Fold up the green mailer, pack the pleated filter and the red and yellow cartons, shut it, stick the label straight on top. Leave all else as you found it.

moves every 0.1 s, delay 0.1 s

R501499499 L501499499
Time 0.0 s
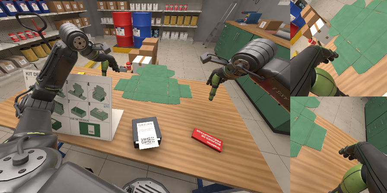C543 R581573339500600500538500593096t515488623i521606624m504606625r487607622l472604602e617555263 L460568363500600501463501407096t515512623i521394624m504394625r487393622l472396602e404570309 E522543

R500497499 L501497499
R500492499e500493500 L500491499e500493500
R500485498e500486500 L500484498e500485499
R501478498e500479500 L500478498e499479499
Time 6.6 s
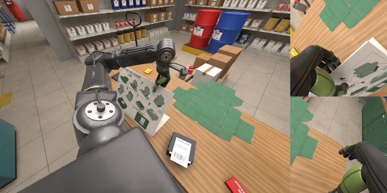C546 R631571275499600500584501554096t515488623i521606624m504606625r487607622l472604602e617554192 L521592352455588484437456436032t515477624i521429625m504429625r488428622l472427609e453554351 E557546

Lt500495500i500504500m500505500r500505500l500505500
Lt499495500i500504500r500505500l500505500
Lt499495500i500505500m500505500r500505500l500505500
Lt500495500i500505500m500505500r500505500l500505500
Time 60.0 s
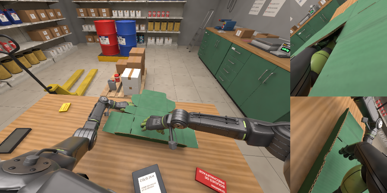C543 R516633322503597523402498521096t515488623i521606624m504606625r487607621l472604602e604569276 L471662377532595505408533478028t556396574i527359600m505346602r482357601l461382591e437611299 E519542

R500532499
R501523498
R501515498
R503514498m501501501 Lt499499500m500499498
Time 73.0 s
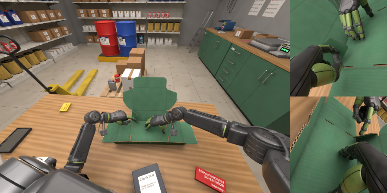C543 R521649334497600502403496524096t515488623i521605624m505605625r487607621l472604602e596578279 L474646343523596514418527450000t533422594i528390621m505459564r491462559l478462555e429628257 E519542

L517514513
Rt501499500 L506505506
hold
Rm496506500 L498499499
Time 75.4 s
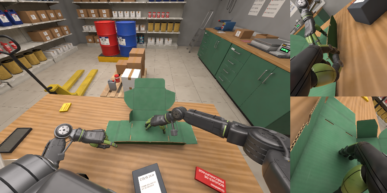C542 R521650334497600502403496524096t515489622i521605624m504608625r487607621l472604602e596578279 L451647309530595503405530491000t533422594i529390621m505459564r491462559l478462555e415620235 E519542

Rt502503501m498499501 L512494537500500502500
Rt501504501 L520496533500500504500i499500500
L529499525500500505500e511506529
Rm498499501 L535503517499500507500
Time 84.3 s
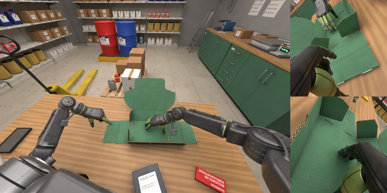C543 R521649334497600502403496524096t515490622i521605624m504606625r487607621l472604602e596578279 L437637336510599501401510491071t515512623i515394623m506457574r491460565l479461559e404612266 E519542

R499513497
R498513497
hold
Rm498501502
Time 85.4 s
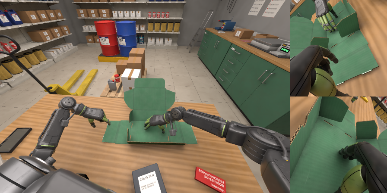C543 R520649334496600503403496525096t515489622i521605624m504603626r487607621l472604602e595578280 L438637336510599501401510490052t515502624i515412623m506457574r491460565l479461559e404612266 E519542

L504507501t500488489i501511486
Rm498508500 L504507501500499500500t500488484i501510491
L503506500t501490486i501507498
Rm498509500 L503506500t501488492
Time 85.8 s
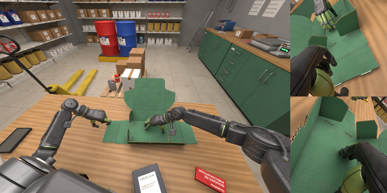C543 R520649334497600502403496525096t515490622i521605624m504604626r487607621l472604602e595578280 L439641336510599501401510489030t516486611i516426608m506457574r491460565l479461559e405613266 E519542

L504506500500499500500t500496499i501505498
Rm499510500 L504507500t500498500i500501500
L504507501t500498499
Rm499511499 L503507501
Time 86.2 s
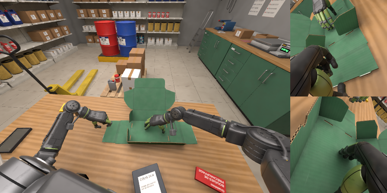C543 R520649334497600502403496525096t515490622i521605624m504604626r487607621l472604602e595578280 L441643336510599501401510488021t516480608i517431607m506457574r491460565l479461559e406614264 E519542

Rm498511499 L502507501500499500500i500503499
Rm498512499 L502507500t501499500i500499500
L502507500t500499500i500499500
Rm499505500 L501507500
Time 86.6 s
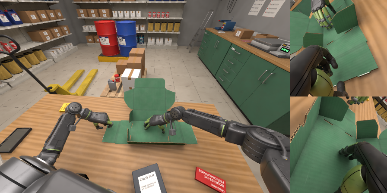C543 R520650334498600502403497525096t516489622i521605624m503611625r487607621l472604602e595577280 L442646336510599501401510488018t517477606i517432607m506457574r491460565l479461559e407615264 E519542

Rm499504500 L501507500
Rm499502500 L501507500
Rm499501501 L500507500
Rm499500501 L500507500
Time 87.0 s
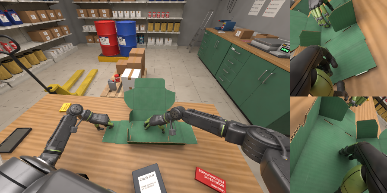C543 R520650334498600502403497525096t516489622i521605624m503611625r487607621l472604602e595577280 L442649336510599501401510488018t517476606i517430608m506457574r491460565l479461559e408616263 E519542

Rm499499501 L500507501
Rm500498501 L500507501
L500507500
Rm500497502 L500507500
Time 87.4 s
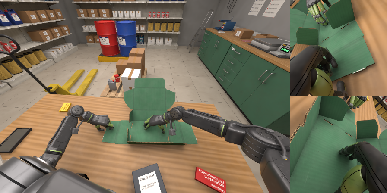C543 R520650334498600502403497525096t516489622i521605624m503611624r487607621l472604602e595577280 L442653336510599501401510488018t517476606i517430608m506457574r491460565l479461559e409616263 E519542

Rm500496502 L500505500
Rm500495502 L501504500
R501513496m500494502
R501514497 Lt500501502
Rm500493503
Rm500492503
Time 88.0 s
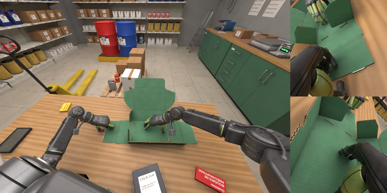C542 R520650334498600502403497525096t516489622i521605624m503610624r487607621l472604602e594578280 L442654336510600501401510488017t517476605i517430607m506457574r491460565l479461559e409617263 E519542

hold
Rm501491503 L501506500
L501508500i499501501
R502514496m501490503 L500500501t500501502
Rm501489503
L501501501t501501502
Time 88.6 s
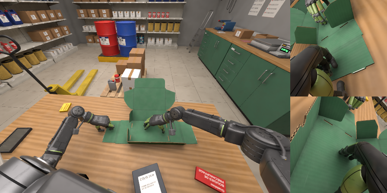C542 R520650334497600502403497525096t516488622i521605624m504610625r487607621l472604602e594578280 L442654336510600501401510488017t517476607i517430608m506457574r491460565l479461559e409616263 E519542

Rm501488503
Li500499500
Rm500487503 Lt500501501
hold
Rm500486503 L503502500
Rt500504501 L507502499i500500499
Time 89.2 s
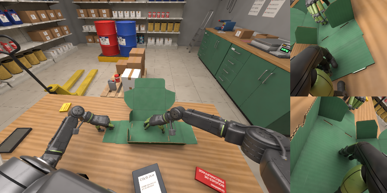C543 R520650334497600502403497525096t516488622i521605624m504609625r487607621l472604602e595578280 L442654336510600501401510488018t517477607i517430608m506457574r491460565l479461559e409616263 E519542

Rm501485503 L509502499
L509503500
Rt500505501m501485503 L507503500t500499500
Rm501485502
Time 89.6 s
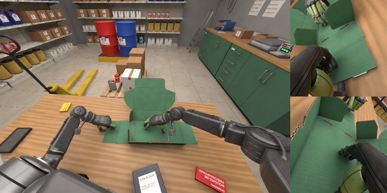C543 R520650334497600503403496525096t516487622i521605624m504608625r487607621l472604602e595578280 L445654336510600501401510488019t517477607i517430607m506457574r491460565l479461559e410617263 E519542

Rt499505501
Rm501484503
Rm501484503 L503502500
Li500500501
L505502500t501498500
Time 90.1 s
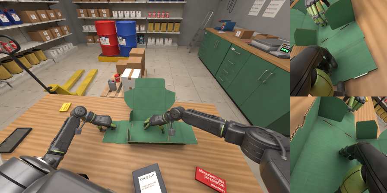C543 R519650334497600503403496525096t516487622i521605624m504608625r487607621l472604602e595578280 L445654336510600501401510488019t516477607i517430607m506457574r491460565l479461559e410617263 E519542

Rm501484503 L506502500
Rm501483503
hold
Lt501497500
Rm502483503
Lt501496499
L505502499i499499500
L506502499t501495499
L507501499500500498500
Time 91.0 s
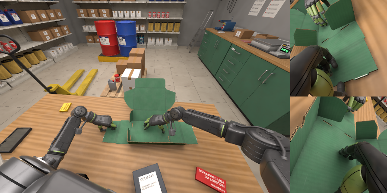C543 R520650334497600503403496525096t516487622i521605624m504607625r487607621l472604602e595578280 L446654336509600501401509488019t516478607i517431608m506457574r491460565l479461559e411617263 E519542

L506497500500500495500i500499501
L506493500501500492500t502494498
L505489500501500489500i500501500
L505487499501500487500t501493498
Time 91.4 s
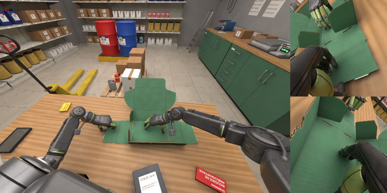C543 R520649334497600503403496525096t515487622i521605624m504605625r487607621l472604602e596578279 L447652335517599502402517488020t517479607i517429608m506457574r491460565l479461559e411618262 E519542

L505486500502500487500t501493498
Rm501486502 L506485500502500486500t501492498
Rm501487502 L507485500501500486500
L507487500501500487500
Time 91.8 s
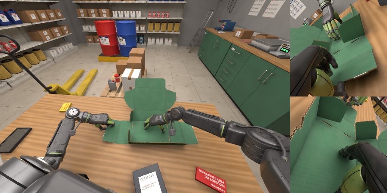C543 R520649334496600503403496525096t515488622i521605624m504604625r487607621l472604602e596578280 L448646335536593505408537488019t517477606i517430608m506457574r491460565l479461559e413619261 E519542

L506493500501500492500t501493499
Rm501488503
hold
Rm501489503 Lt501495501
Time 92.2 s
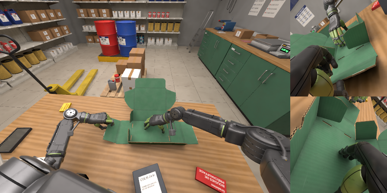C543 R520649334497600503403496525096t515488622i521605624m504605625r487607621l472604602e595578280 L449643335544589506411545489016t517475605i517430608m506457574r491460565l479461559e414620261 E519542

Rt499504500
Rm500489502 L508496500500500497500t501497502
L512491500501500492500
Rt499504501m500490502 L515488500501500492500
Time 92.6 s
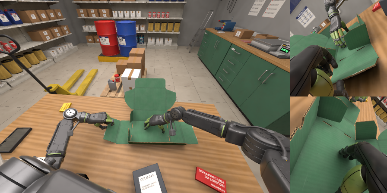C543 R520649334496600503403496525096t515488622i521605624m504605626r487607621l472604602e596578280 L450641335547588506413548489016t517475605i517430608m506457574r491460565l479461559e414620261 E519542

L517489500t501497502
Rt500504501 L513492501t501499501
Rm501491502 L506495501
Lt500501500
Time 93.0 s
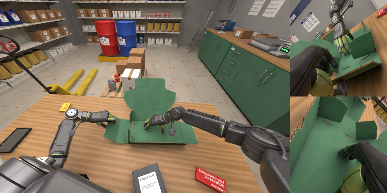C543 R519649334497600502403496525096t515489622i521605624m504605625r487607621l472604602e595578280 L455637335552585507415552489015t518473607i517430608m506457574r491460565l479461559e416621261 E519542

hold
Rm501491503 Lt499501500
L500499500
L493496501t499500499
